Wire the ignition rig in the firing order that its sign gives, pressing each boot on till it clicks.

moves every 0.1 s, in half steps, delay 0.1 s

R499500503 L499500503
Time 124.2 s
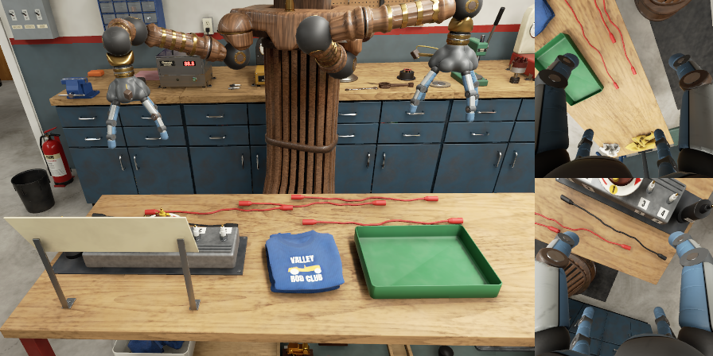C531 R389623535504599490410508542196t500390679i609500679m500609679r391500679e367563645 L632606529498600495473504596196t500610679i610500679m500390679r390500679e533555544

B502498505
B506494517
R501502502 B513488533
B519483547
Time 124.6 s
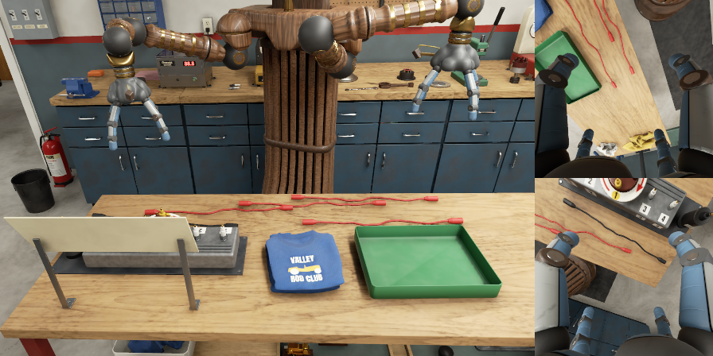C531 R392623529504599489408508539196t500390679i609500679m500609679r391500679e366563641 L635606532498600496469504595196t500610679i610500679m500390679r390500679e534555544

B524479558
B528478566
B529477569
B528478567
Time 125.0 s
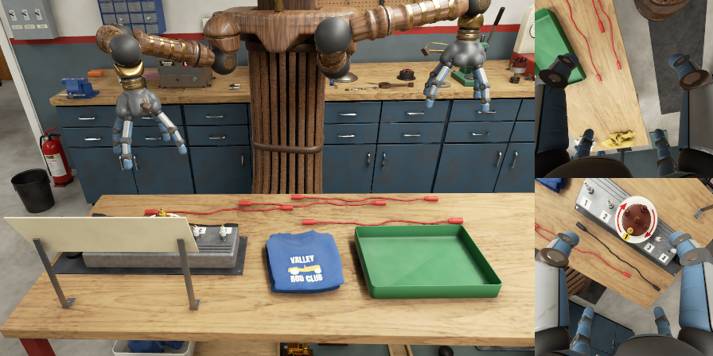C531 R410624500506599491403508522196t500390679i609500679m500609679r391500679e364563609 L648606546499600496453503588196t500610679i610500679m500390679r390500679e545555541

B525479562
B520483552
L494496510 B515487538
B508492521
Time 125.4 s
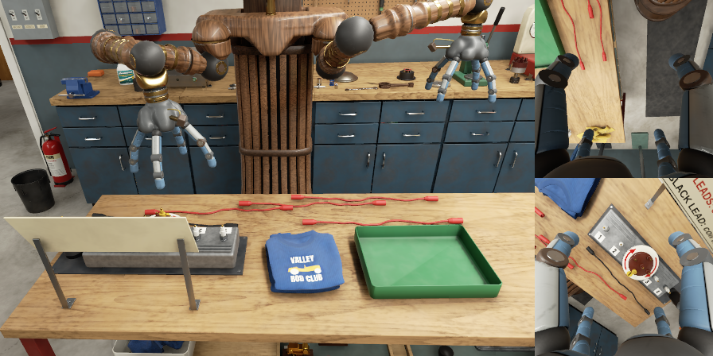C531 R432624476507599492400508504196t500390679i609500679m500609679r391500679e367562575 L658606564500600495438503578196t500610679i610500679m500390679r390500679e559554541

hold
hold
hold
hold
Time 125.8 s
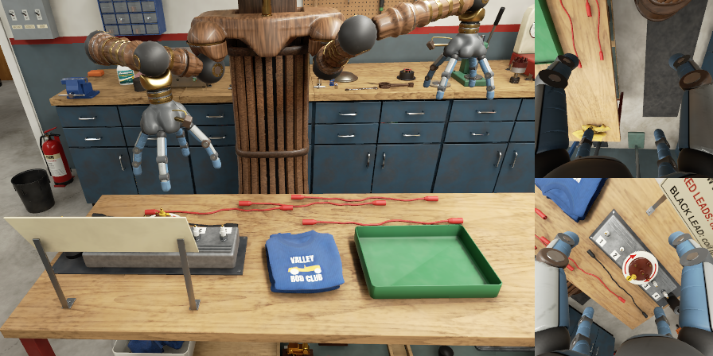C531 R434623476507599492400508502196t500390679i609500679m500609679r391500679e367560570 L658606568500600495436504577196t500610679i610500679m500390679r390500679e563552542

hold
hold
hold
hold
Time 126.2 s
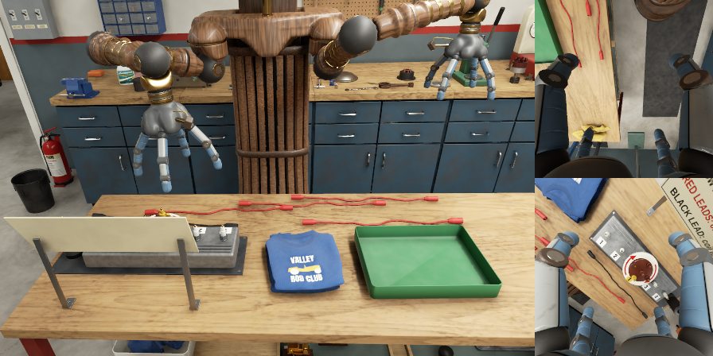C531 R434624474508599492400508502196t500390679i609500679m500609679r391500679e368561569 L658606567500600495436504577196t500610679i610500679m500390679r390500679e563553542

hold
hold
R500500504 L499500503
R499490503e524506473 L498490501e485508490
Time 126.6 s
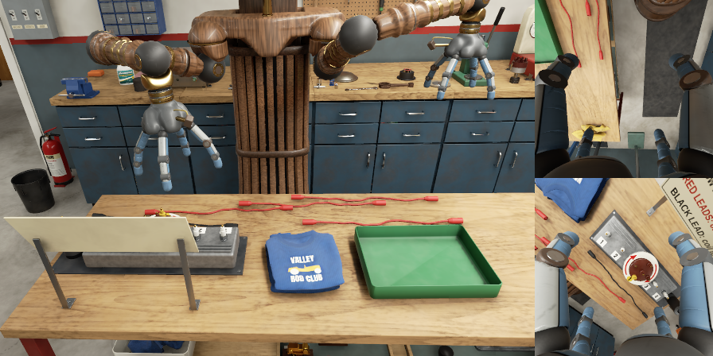C531 R434623475508599492400508502196t500390679i609500679m500609679r391500679e367561569 L658606567500600495436504577196t500610679i610500679m500390679r390500679e563553542

R501472502e524490473 L501474502e488490491
R502456503e525478472 L502458503e489478493
R503450505e525476472 L503452505e489476493
R500454504e524478470 L503458505e488478491
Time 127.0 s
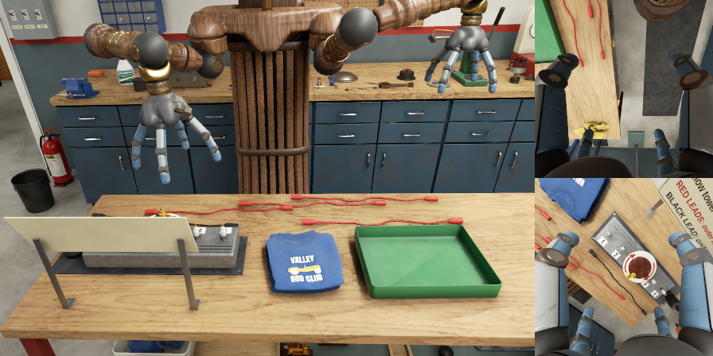C531 R434616475508599492400508502196t500390679i609500679m500609679r391500679e367555569 L658599567500600495436504577196t500610679i610500679m500390679r390500679e563547542

R501458502e523480471 L502462503e490478490
R501460502e524478470 L501460502e488478491
R502460503e524478470 L501462502e488480491
R500460504e523480471 L502462503e488480491
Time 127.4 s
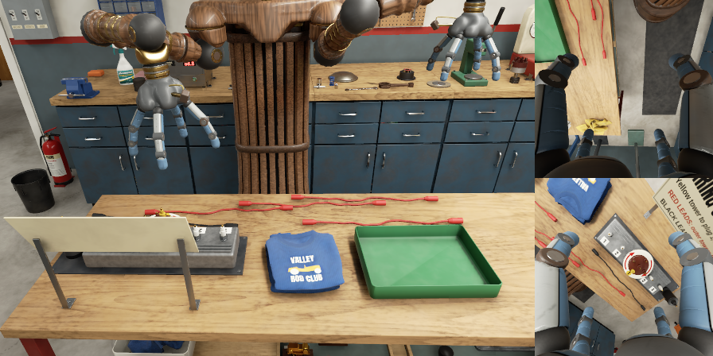C531 R434607475508599492400508502196t500390679i609500679m500609679r391500679e368546569 L658589567500600495436504577196t500610679i610500679m500390679r390500679e563538543

R500466504e523484471 L503468505e487482489
R502480503e522492469 L503482505e487490489
L502496503
hold
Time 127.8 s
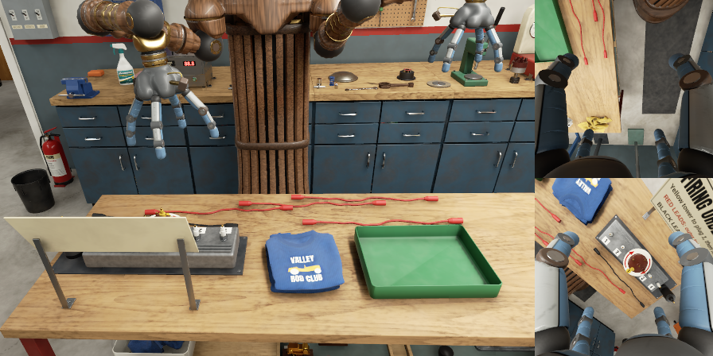C531 R434601475508599492400508502196t500390679i609500679m500609679r391500679e367538569 L658584567500600495436504577196t500610679i610500679m500390679r390500679e563530542

hold
hold
hold
R496504500499502494500t500505500i495500500m500495500r505500500 L499504498500506500500t500494500i494500500m500506500r506500500
R488512495497506486500t500511500i489500500m500489500r511500500 L495508491497510499500t500489500i489500500m500511500r511500500
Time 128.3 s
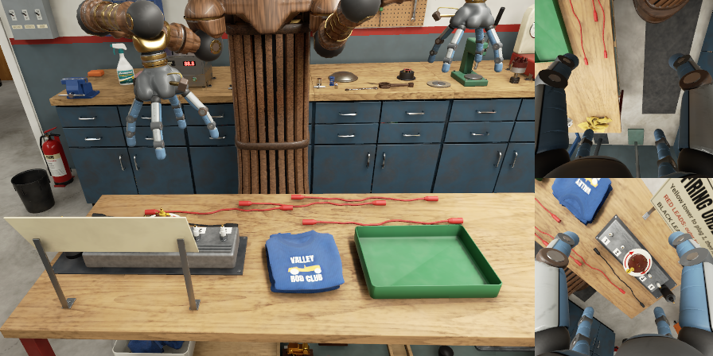C531 R434601475508599492400508502196t500390679i609500679m500609679r391500679e367538569 L658584567500600495436504577196t500610679i610500679m500390679r390500679e563530542

R480524489494508478500t500511500i489500500m500489500r511500500 L491510484497514499500t500489500i488500500m500512500r512500500
R478528485491510473500t500509500i489500500m500489500r511500500 L488510479497518499500t500491500i489500500m500511500r511500500
R475530484491512468500t500506500i489500500m500489500r511500500 L486512476497520499500t500494500i489500500m500511500r511500500
R478528485490512467500t500505500i489500500m500489500r511500500 L486514476496522500500t500495500i489500500m500511500r511500500
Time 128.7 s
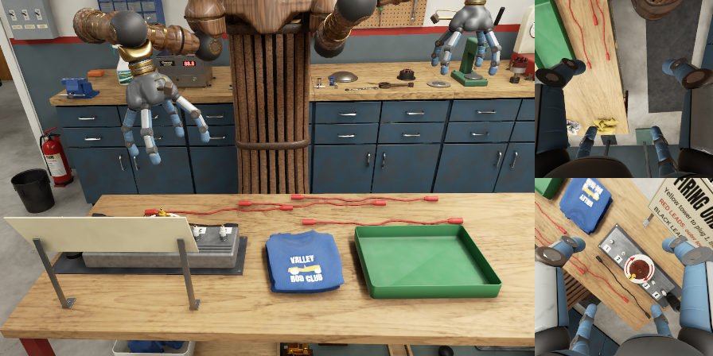C531 R431606472521597487403522507174t500403679i596500679m500596679r404500679e359546573 L656586563499600494445505583173t500597679i596500679m500404679r404500679e559530542

R480526486489510465500t500506500i489500500m500489500r511500500 L485514474493526500500t500494500i489500500m500511500r511500500
R484524488487510466500t500507500i489500500m500489500r511500500 L486516471493526500500t500493500i489500500m500511500r511500500
R487524489487510466500t500508500i489500500m500489500r511500500 L486516471493526500500t500492500i489500500m500511500r511500500
R489520488487510466500t500508500i489500500m500489500r511500500 L486516471492526498500t500492500i489500500m500512500r512500500e468508497
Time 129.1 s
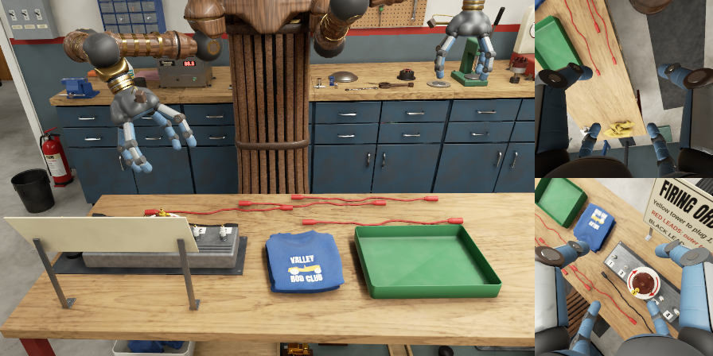C531 R427611468543587477412547512152t500411679i582500679m500582679r418500679e349562581 L652589556498599490461509592151t500589679i582500679m500418679r418500679e555529543

R491516489487510466500t500509500i489500500m500489500r511500500 L486518471492526498500t500491500i488500500m500512500r512500500e467506498
R495512491486510464500t500509500i489500500m500489500r511500500 L486518471492524498500t500491500i488500500m500512500r512500500e472512495
R498510492485510465500t500509500i488500500m500488500r512500500 L487516473490524499500t500491500i488500500m500512500r512500500e476532486
R498510492486510467500t500509500i488500500m500488500r512500500 L487516473490526499500t500491500i488500500m500512500r512500500e482548480
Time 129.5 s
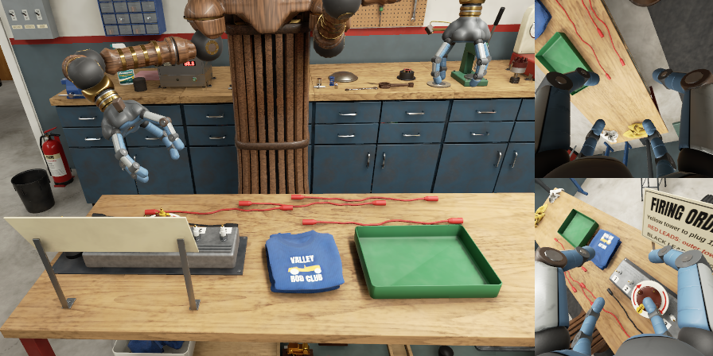C531 R425614465562571466428569512127t500422679i569500679m500569679r431500679e342581588 L648592549497599485480514597126t500577679i568500679m500432679r432500679e550528544

R499506491484510468500t500510500i488500500m500488500r512500500 L487518473490524499500t500489500i488500500m500512500r512500500e479538484
R500504493483508466500t500512500i487500500m500487500r513500500 L487518473489524497500t500488500i488500500m500512500r512500500
R500502496484510468500t500512500i487500500m500487500r513500500 L487516473487524498500t500488500i487500500m500513500r513500500
R501502495484512468500t500512500i487500500m500487500r513500500 L487516473486524496500t500487500i487500500m500513500r513500500
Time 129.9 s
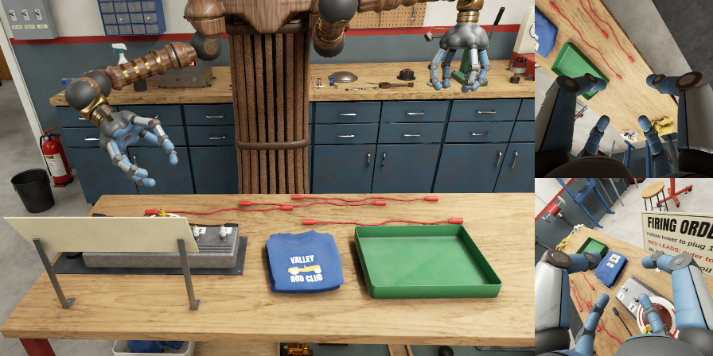C531 R425615462574549454448585507099t500435679i554500679m500554679r446500679e341601596 L644595542495597478499522598098t500564679i553500679m500447679r447500679e547531542

R504500495482512469500t500513500i487500500m500487500r513500500 L488516475488524495500t500487500i487500500m500513500r513500500
R505500497482512469500t500513499i487500499m500487499r513500499 L488516475488524495500t500487500i487500500m500513500r513500500
R504496495482514469500t500513499i492500499m500492499r508500499 L488516475486522496500t500487500i493500500m500506500r506500500
R504496495482514469500t500513500i494500500m500494500r506500500 L488516475486522496500t500487499i494500499m500506499r506500499
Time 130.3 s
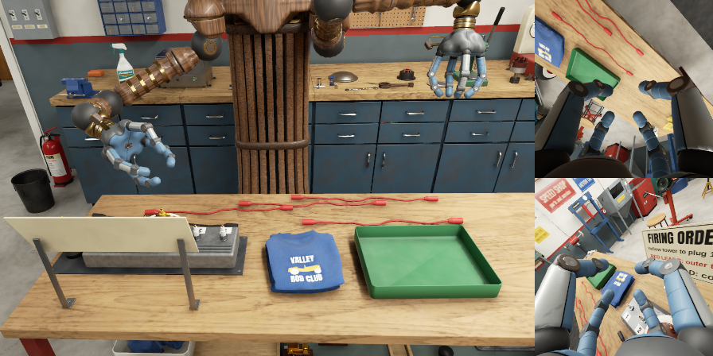C531 R425614460578524442470595499067t500452679i538500679m500538679r462500679e345621603 L640598535493595470518530594065t500547679i538500679m500462679r462500679e544530543

R505496497482514469500t500511500i495500500m500495500r505500500 L487516473486522496500t500490499i498500499m500502499r502500499
R503496498483518471500t500502499i494500498m500494498r506500498 L487516473485522495500t500492496i483500493m500517493r517500493e482530489
R504498500484520472500t500514493i475500488m500475488r525500488 L488516475484522493500t500499500i498500500m500502500r502500500e483550482
R507498500486520471500t500504500i500500501m500500501r500500501 L489518476484522493500t500498500i497500499m500503499r503500499e484544484
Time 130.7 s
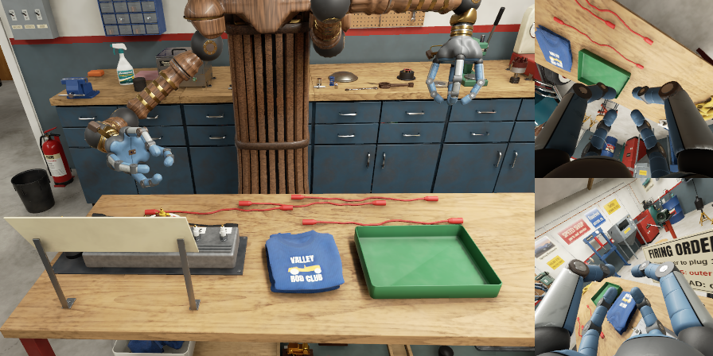C531 R425613458573499432492599489046t500465678i531500679m500531679r469500679e355641608 L636602528490592462535539585043t500533678i530500677m500470677r470500677e542531543

R507500500488522470500t500511496i487500494m500487494r513500494 L488518475485522495500t500484494i481500490m500519490r519500490
R505500501489524472500t500494503i512500505m500512505r488500505 L488516475484522493500t500501501i503500502m500497502r497500502
R506502503490524474500t500497503 L489516476486520492500t500500501i501500501m500499501r499500501
R509504504492526474500i511500505m500511505r489500505 L488516475486520492500t500507504i514500506m500486506r486500506
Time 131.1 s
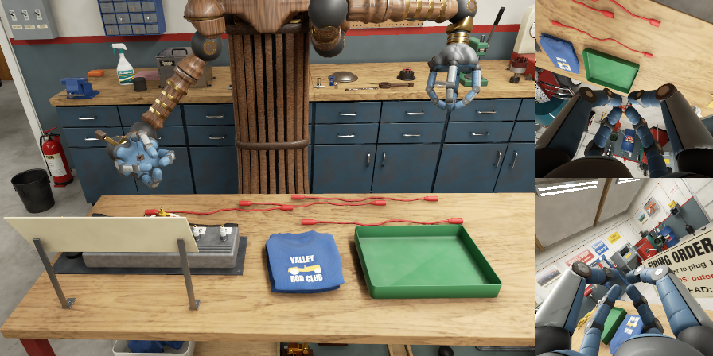C531 R426612457559477422510597479026t500474675i520500674m500520674r480500674e368659613 L633605521488588454551546573022t500524675i517500673m500483673r483500673e540535542

R511508503498528476500 L488516475483520491500
R512506505502528476500 L488516475483520491500
R511502507505524481500 L489514481486516492500i502500501m500498501r498500501e489516497
R509502508508518486500e436440470 L492512486490512494500e489514497
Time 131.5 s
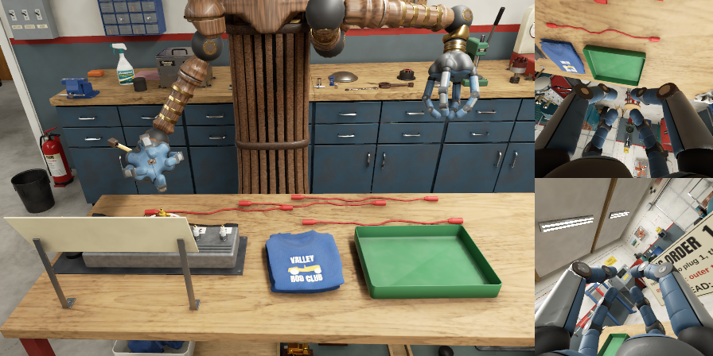C531 R426613456537466413523594473041t500470679i530500679m500530679r470500679e376666618 L629608515486583446564549559041t500530678i530500678m500470678r470500678e538536541

R505504509510516490500e459448464 L493510488492510493500e489516497
R509504508513514490500 L494510485492512493500e487522494
R506500510518514492500 L493512483489514493500e489524493
R504498511526514492500 L491514480486516492500e489524493
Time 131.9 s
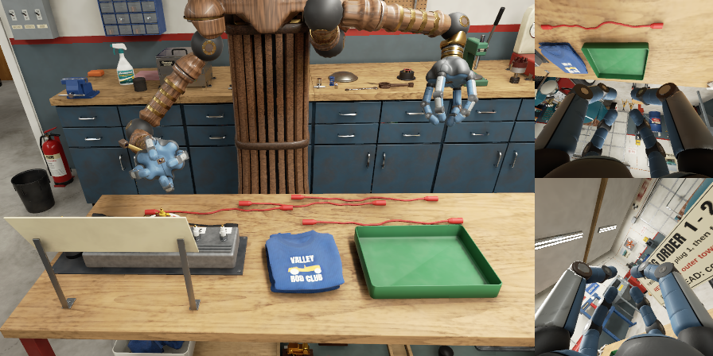C531 R427614457522470407529593477041t500470679i530500679m500530679r470500679e361653616 L627610511484580442572550549042t500531679i531500679m500469679r469500679e537537541

R501494513530508496500 L488514479485516490500e487524494
R497490515532504500500 L490516478487516489500e487526494
R492486518532502500500 L490516478487516489500
R492486523535500501500 L490516478487516489500
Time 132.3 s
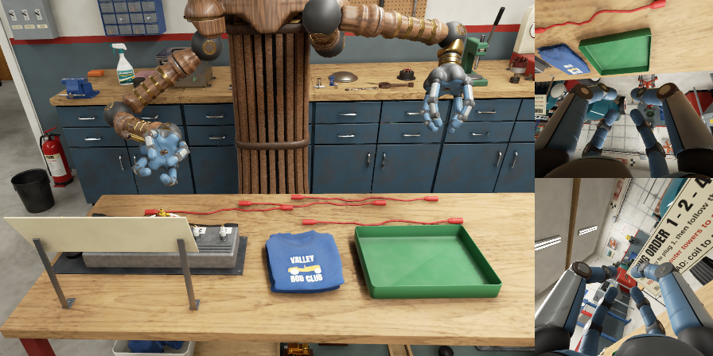C531 R427614459515489402532595494041t500470679i530500679m500530679r470500679e346630609 L624613505482575436580549534042t500531679i531500679m500469679r469500679e536539541

R493488527536500502500 L487516477486516487500
R492492530538502501500 L488516475485516486500e481544490
R493500532538504501500 L488516475485516486500e476584482
R494508533538506501500 L488518475486516487500e470626476
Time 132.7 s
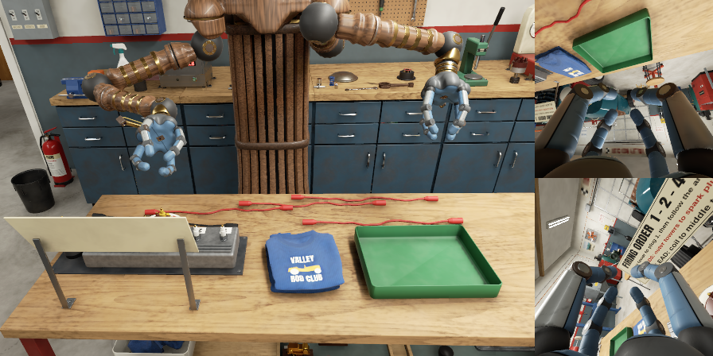C531 R424613465514515402532593519041t500470679i530500679m500530679r470500679e336600606 L620615499481569430588543519042t500531679i531500679m500469679r469500679e534544540

R494516533538508501500 L489520472485516486500e473638481
R496522537538510501500 L486520471485516486500e473636490
R496524541536512502500e522418458 L486518471486516483500e475624496
R495528544536512502500 L487520473486516483500e482614505
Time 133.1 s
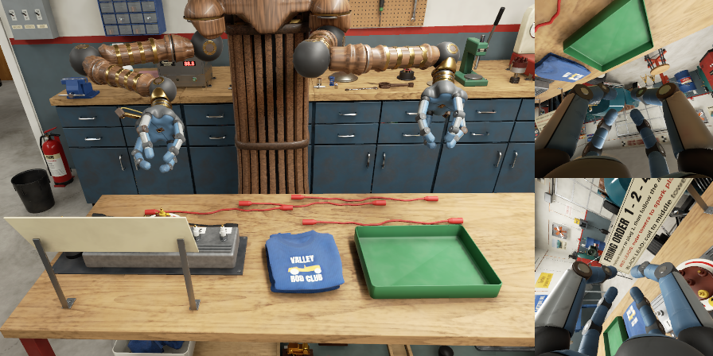C531 R422617472508541409534585541041t500470679i530500679m500530679r470500679e334575603 L617619492479564426594534504042t500531679i531500679m500469679r469500679e529570536

R496534546536514502500 L486520471484516484500e483610510
R496536546536518502500 L486518471484516484500e485600513
R496538549535520501500 L486520471486516483500e485600518
R497536550533520502500 L488518470487514482500e490596522
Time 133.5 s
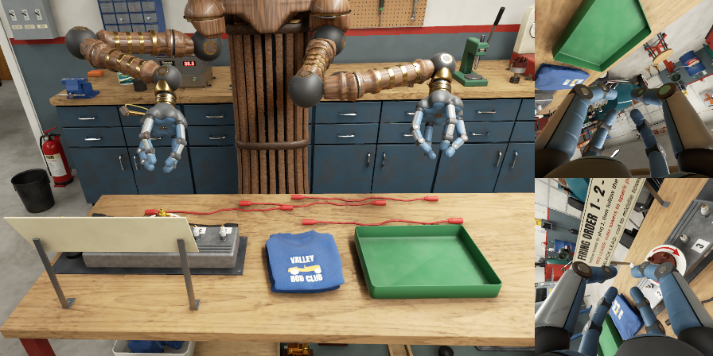C531 R421625482498563422538572558041t500470679i530500679m500530679r470500679e337561599 L613622485478559422597521489042t500531679i531500679m500469679r469500679e526592537

R499538554533520504500 L486518471487514482500e489590525
R501540557533520504500 L484518472486514480500e493586527
R501538557533522504500 L486518471486514480500e496586530
R504538560533522504500 L487518473489514481500e505584532
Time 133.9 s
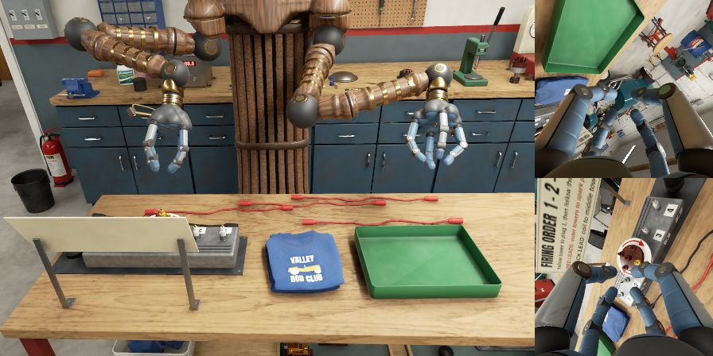C531 R419633494487579440547558567041t500470679i530500679m500530679r470500679e342554594 L609626477478556420597505476042t500531679i531500679m500469679r469500679e525611542

R505536562533522506500 L486518476489514481500e508582534
R509536564532522507500 L485518478489514481500e512582537
R513534566532522507500 L486518483489514481500e515578538
R515532567532522507500 L488516491490512483500e516568537
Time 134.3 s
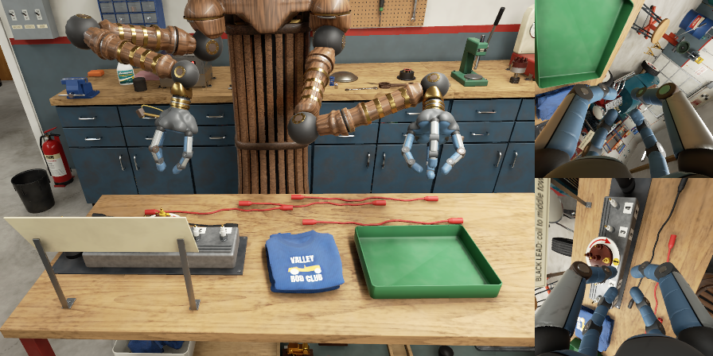C531 R419641508476590463556544570041t500470679i530500679m500530679r470500679e348551586 L605629471477553419593488466042t500531679i531500679m500469679r469500679e526629549

R517530566530520508500 L492514498491510484500e517560534
R519526561527518507500 L494512501493508488500e517550529
R519520554524516505500 L495510503492506491500e517540525
R516516544519512505500 L496506505493506492500e514532520
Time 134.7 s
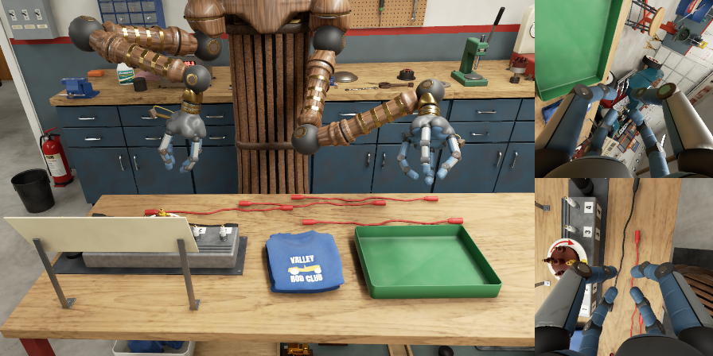C531 R422647523467594487565532569041t500470679i530500679m500530679r470500679e354551577 L602632469477552417588475460042t500531679i531500679m500469679r469500679e530642557

R512514532515508505500 L499506505496504493500e514526517
R510510522511506503500 L501506506498504497500e515522514
R508504514 L500504504499502498500e515516510
L502502503
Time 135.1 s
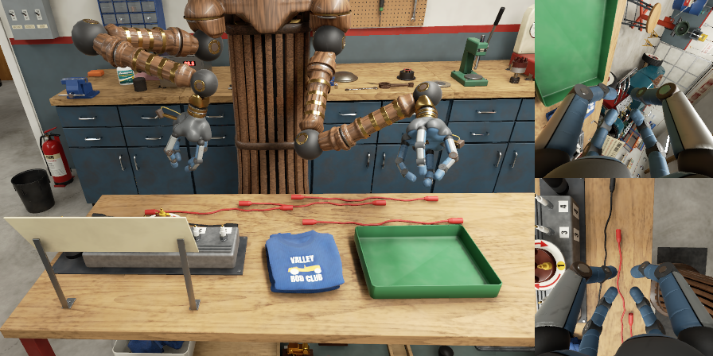C531 R424649531464593500569526568041t500470679i530500679m500530679r470500679e357553573 L600633470477550417585469457042t500531679i531500679m500469679r469500679e533649561

hold
L504500502498500501500
hold
hold
